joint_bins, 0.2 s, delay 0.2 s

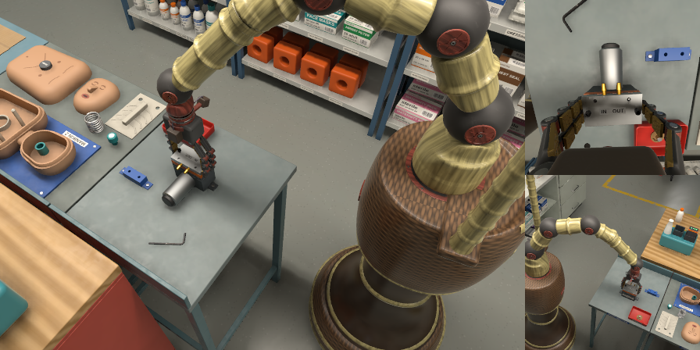R joints -11 31 35 73 0 41 -69, 666 129 82, 1 0 -100, 99 -17 1, 103. Torso joints 290. Base. Camera 198 716 1017, 23 -54 -81, -92 -39 -1

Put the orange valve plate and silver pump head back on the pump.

128 128 128 128 128 128 128 230 128 128 128 128
